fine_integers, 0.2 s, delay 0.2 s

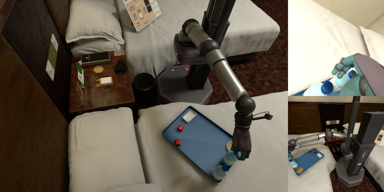R 4 811 707, -6 5 -100, 18 98 4, 45, tips 15 16 125, 24 76 126, 6 77 125, -10 40 66, -22 39 60. Base. Camera 476 1063 1546, -5 -59 -80, -100 10 -1
426,81093,70704,-2825,-30611,-704,4510,1543,1647,12479,2357,7645,12551,611,7668,12513,-986,4025,6637,-2161,3901,5992,0,0,0

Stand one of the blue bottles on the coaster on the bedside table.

232,81197,68157,-2823,-30602,-720,3331,1543,2646,12344,2355,7037,12529,610,7191,12493,-985,4026,6400,-2145,3900,5756,4,0,0
